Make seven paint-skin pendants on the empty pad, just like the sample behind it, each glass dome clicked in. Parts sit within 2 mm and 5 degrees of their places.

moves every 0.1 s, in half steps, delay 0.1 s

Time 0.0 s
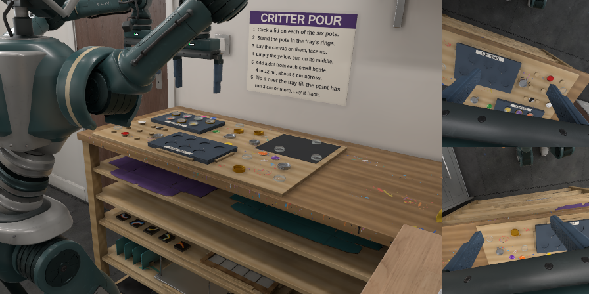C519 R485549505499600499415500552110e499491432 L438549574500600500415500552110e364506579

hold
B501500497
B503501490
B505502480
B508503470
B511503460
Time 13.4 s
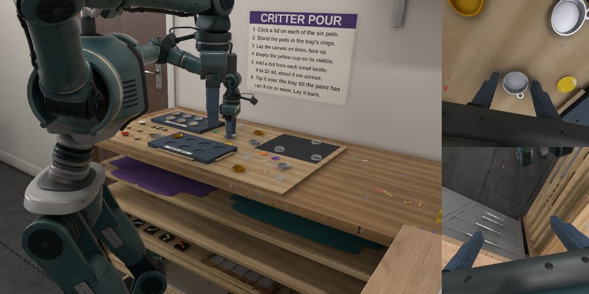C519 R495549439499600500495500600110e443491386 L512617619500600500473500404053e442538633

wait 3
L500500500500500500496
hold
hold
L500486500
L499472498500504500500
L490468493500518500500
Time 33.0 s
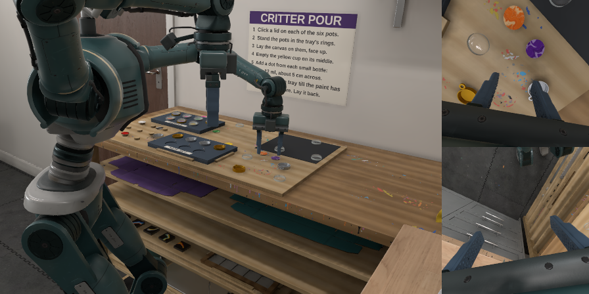C519 R495549439499600500495500600110e443491386 L543610550499600500599500483053e487533599

L551514468
L526510486
hold
hold
hold
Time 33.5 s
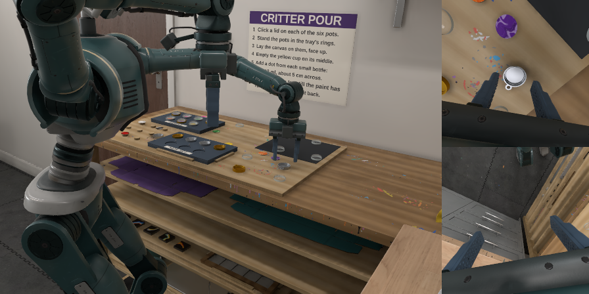C519 R495549439499600500495500600110e443491386 L553612544500600500599500483053e494538586

hold
hold
L503500501
hold
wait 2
L498514501
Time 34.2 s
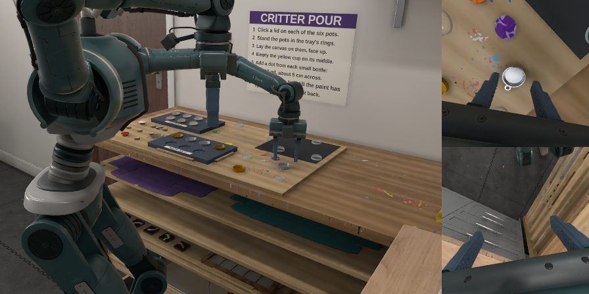C519 R495550439499600500495500600110e443491386 L553612544500600500599500483053e494538586

L496528502
L496528502
L498516501
L500506500
hold
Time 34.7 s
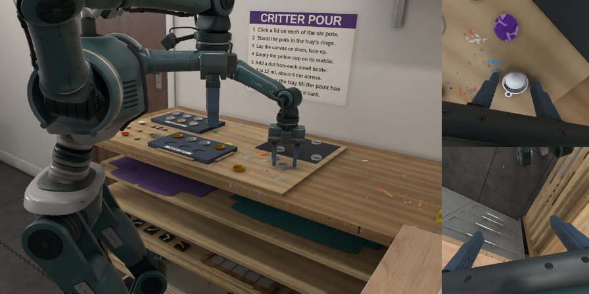C519 R495550439499600500495500600110e443491386 L553617544500600500599500483053e494540586

hold
L500500500500500500485
hold
hold
hold
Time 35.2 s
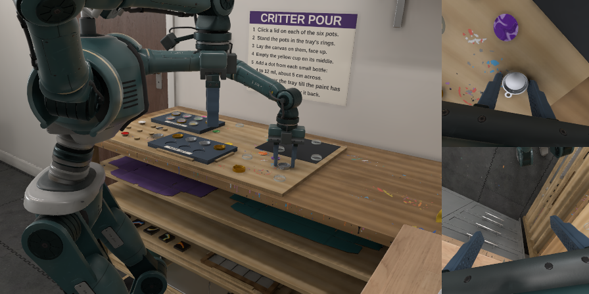C519 R495549439499600500495500600110e443491386 L553617544500600500599500483040e494540586

L500500500500500500497
hold
L500500500500500500497
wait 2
L500486500
L498472501500504500500
L489468505500518500500
L475474509500536500500
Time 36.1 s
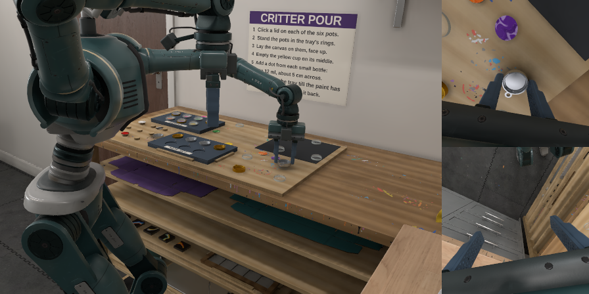C519 R495550439499600500495500600110e443491386 L552614544500600500598500481040e494539586

L456482515500560500500
L441490520500580500500
L435494521500590500500e471484553
L436494523500592500500e471486548
L436496523500592500500e469490547
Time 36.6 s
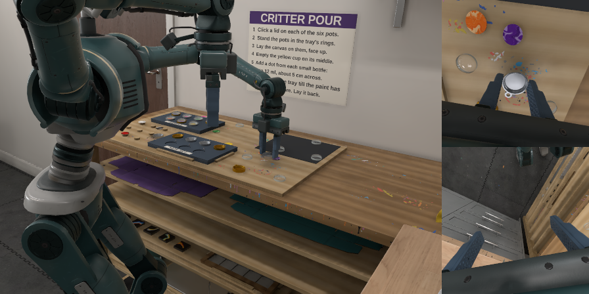C519 R495549439499600500495500600110e443491386 L539610549500600500566500425040e488534598

L436498523500590500500
L435498521500590500500
L435496521501592502500
L435484521501592502500
L436476523500590500500e457488541
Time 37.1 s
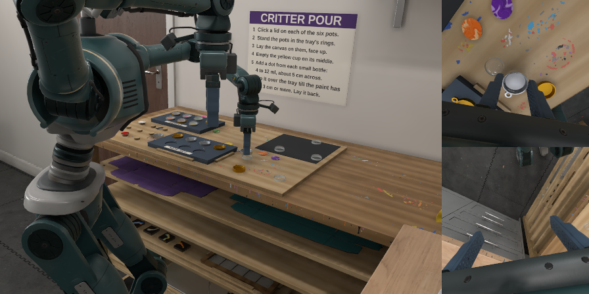C519 R495549439499600500495500600110e443491386 L521609554500600500487500401040e478533610

L436482523500590500500e456490540
L436496523501592502500e457496537
L436504523501592502500e457504535
L435504521499592503500e453504537
L435504521500592500500e453506532
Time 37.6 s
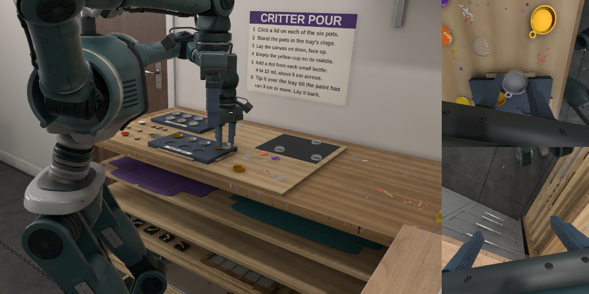C519 R495550439499600500495500600110e443491386 L504606560500600500417500444040e466532621

L436504523500592500500e451506529
L436506523500592500500e449506528
L437506522501588502500
L450506516501570502500
L466506511501548502500
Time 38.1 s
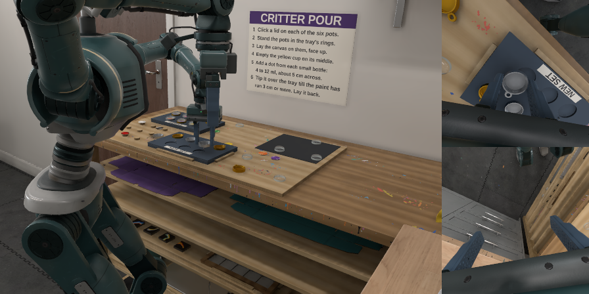C519 R495549439499600500495500600110e443490386 L486608566500600500403500523040e453533629

L483504506500526500500
hold
hold
hold
L502512499
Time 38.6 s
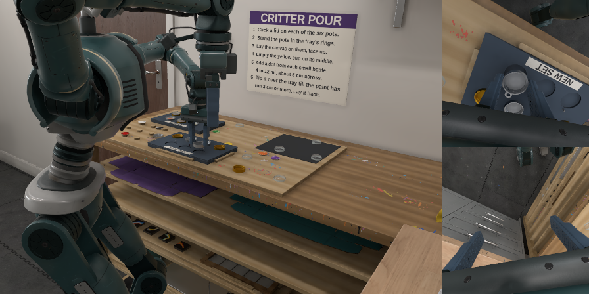C519 R495550439499600500495500600110e443490386 L483608567500600500408500539040e449535631

L501524497
L499526498
L500520500
L500512500
L500508500
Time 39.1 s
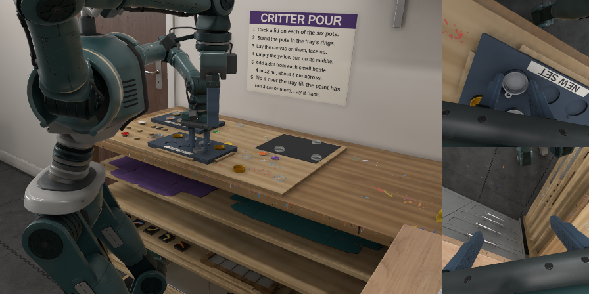C519 R495549439499600500495500600110e443490386 L483614566500600500408500539040e450536630

hold
L500502500500498500508
hold
L500500500500500500500
hold
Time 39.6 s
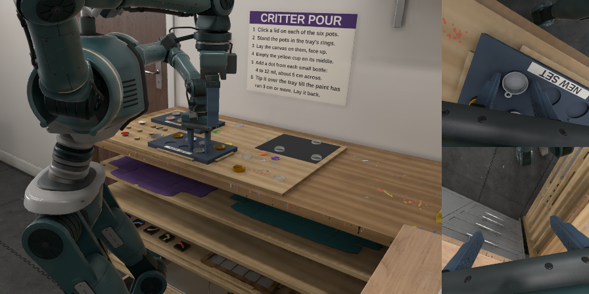C519 R495549439499600500495500600110e443490386 L483614566500600500408500538048e451537630

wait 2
L500486500
L502472504500500500496
L507466521500496500500
L514470546500492500500
L510480581500488500500
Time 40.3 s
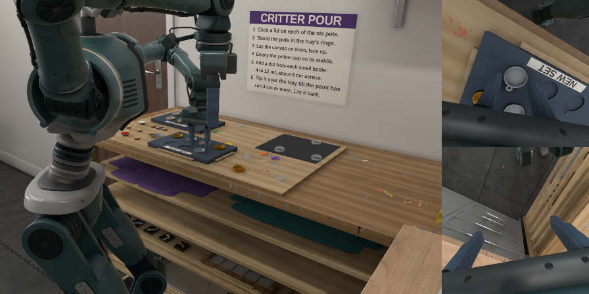C519 R495550439499600500495500600110e443490386 L484610568500600500407500537044e448536631

L503490608500484500500
L503494622500480500500
L509494626500480500500
L511496627500480500500
L512498624500480500500
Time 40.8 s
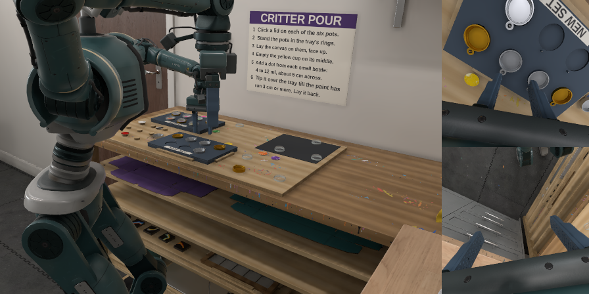C519 R495549439499600500495500600110e443491386 L486606596500600499403500523044e423540636

L512498624503482501500e465514496
L512498624503482501500e480514496
L512500624502480499500
L513500626502480499500
L513502626502480499500
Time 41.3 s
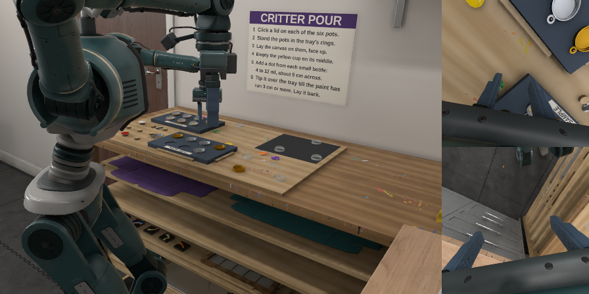C519 R495549439499600500495500600110e443491386 L488606629500600499400500505044e414543635

L515504625502480499500
L515504625502482499500
L514504623502482499500
L514506619503482501500
L516508613503482501500
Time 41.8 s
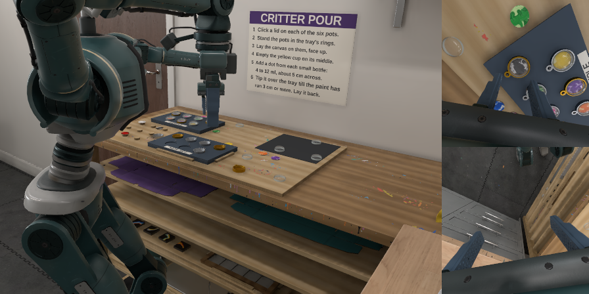C519 R495549439499600500495500600110e443491386 L491606663500600499401500487044e422541636

L514520595502486499500
L512534569502490499500
L509530540502494499500e556506488
L507514515e524502494
Le504498498
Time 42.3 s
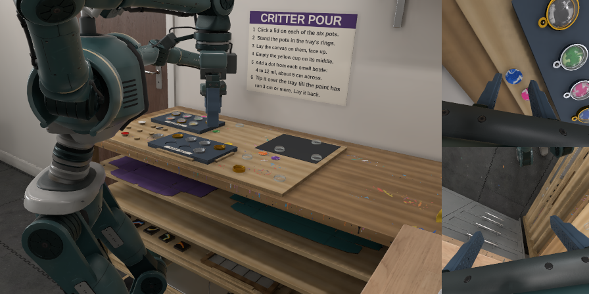C519 R495549439499600500495500600110e443490386 L493612685500600499403500475044e441540633

hold
hold
L500514500
L500530500
L500532500
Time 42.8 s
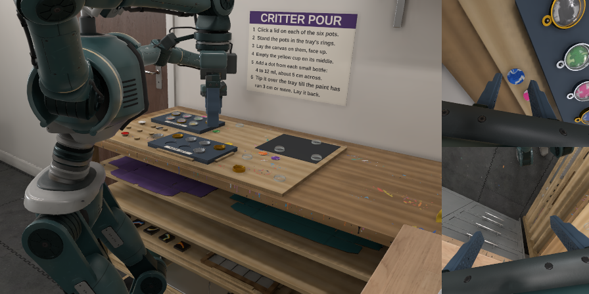C519 R495549439499600500495500600110e443490386 L493613685500600500403500475044e442540633

L500524500
L500512500
L500504500
L500502500
L500502500501500502485
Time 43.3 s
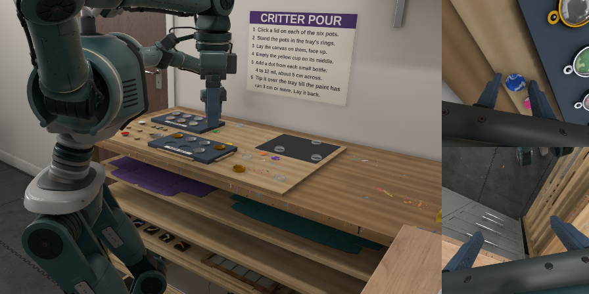C519 R495549439499600500495500600110e443490386 L493618685500600500403500475044e444542632

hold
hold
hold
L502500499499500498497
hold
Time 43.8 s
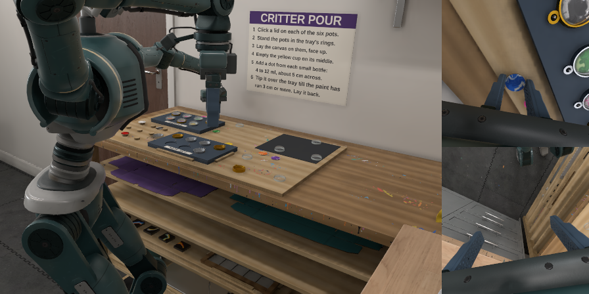C519 R495550439499600500495500600110e443490386 L493619685500600500403500475031e444542632

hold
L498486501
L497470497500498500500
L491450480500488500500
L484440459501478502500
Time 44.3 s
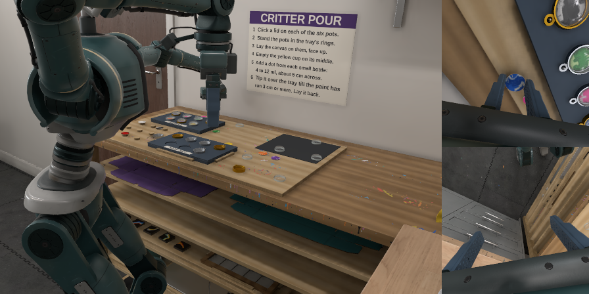C519 R495550439499600500495500600110e443490386 L493614684500600500403500474031e442541633

L472456434499464503500
L463478414498452501506
L457492401500446500500
L457494395500444500500e412536494
L455498391498442501500e421536490
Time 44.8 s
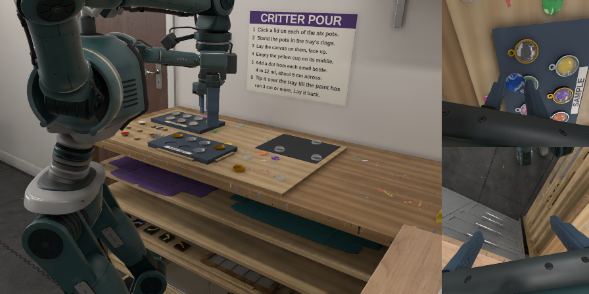C519 R495549439499600500495500600110e443490386 L484606664500600501421501439031e417542636

L455500391496442502500e432532487
L453502392496442502500
L455502391498440501500
L455504391498440501500e455520483
L456508393498442501500
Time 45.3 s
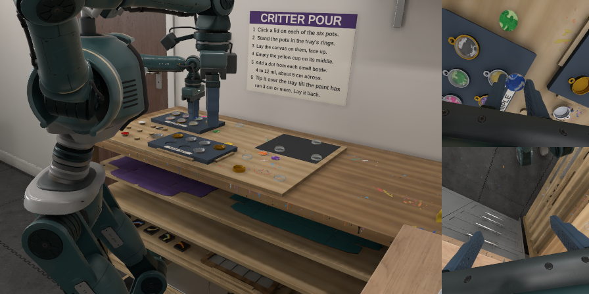C519 R495549439499600500495500600110e443491386 L473606635501600501464501407031e399549632

L455510391496442502500
L454510394496442502500e472508486
L462512412496452502500e480510489
L473516435498466501500e489506494
L483514464498480501500
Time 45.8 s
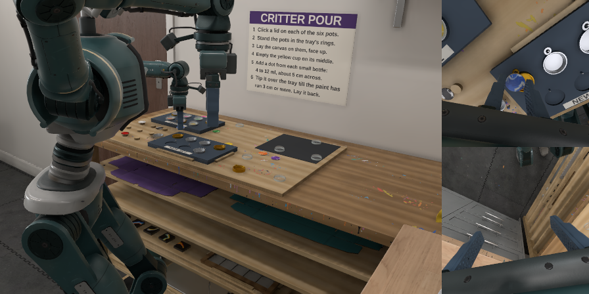C519 R495549439499600500495500600110e443491386 L463608609501600500511500401031e390553628

hold
hold
hold
L500512500
L500520500
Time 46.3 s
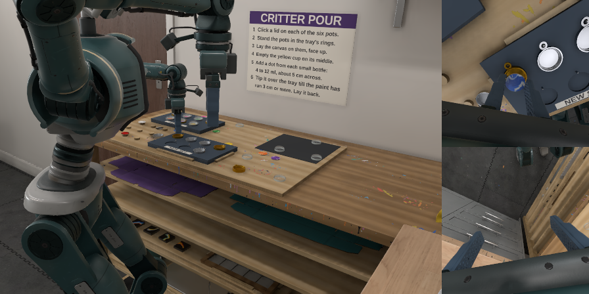C519 R495549439499600500495500600110e443491386 L461609606501600500517500401031e389553627

L500518500
L500512500
hold
L500502500500500500510
L500500500500500500508
